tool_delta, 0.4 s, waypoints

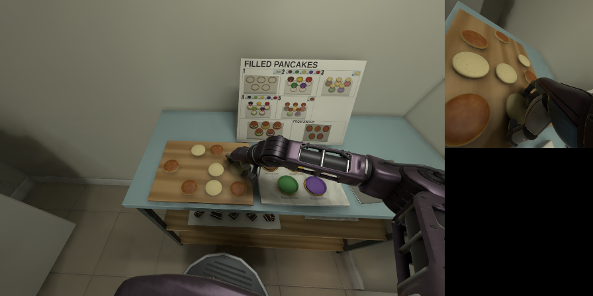R 54 496 310, 0 100 0, -72 0 70, 28, tips 13 12 91, 13 69 91, 5 36 58, -8 34 52, -17 33 47. Base. Camera 508, 0 78 63, 100 0 0

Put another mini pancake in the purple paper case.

R500499498500500500484t500504499i500494499m500500496r500500497l500501497 B500499500
